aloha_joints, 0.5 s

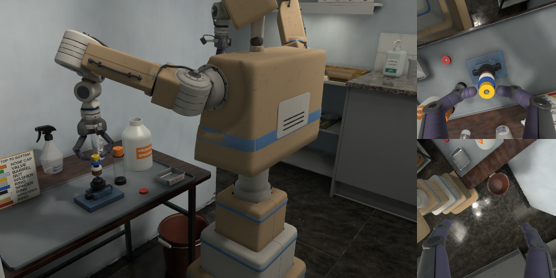R joints 160 22 -137 104 -64 56 -163, 355 -255 401, 0 0 -100, 79 -61 0, 126, tips 0 -74 146, 0 74 147. L joints 114 33 -126 92 -66 18 43, 434 309 164, -1 0 -100, 23 97 0, 31, tips 0 24 130, 0 -23 131. Torso joints 454. Base. Camera -536 884 645, 60 -72 -35, -76 -64 2
[1.998, 0.576, -2.203, 1.604, -1.151, 0.317, 0.753, 0.24, 0.000, 0.024, 0.130, 0.000, -0.023, 0.131, 2.791, 0.380, -2.383, 1.819, -1.114, 0.969, -2.851, 1.00, 0.000, -0.074, 0.146, 0.000, 0.074, 0.147, 0.454, 0.000, 0.000, 0.000]

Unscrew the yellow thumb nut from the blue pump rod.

[2.009, 0.570, -2.224, 1.615, -1.133, 0.314, -0.409, 0.24, 0.000, 0.024, 0.130, 0.000, -0.023, 0.131, 2.790, 0.381, -2.382, 1.821, -1.113, 0.967, -2.849, 1.00, 0.000, -0.074, 0.146, 0.000, 0.074, 0.147, 0.455, 0.000, 0.000, 0.000]
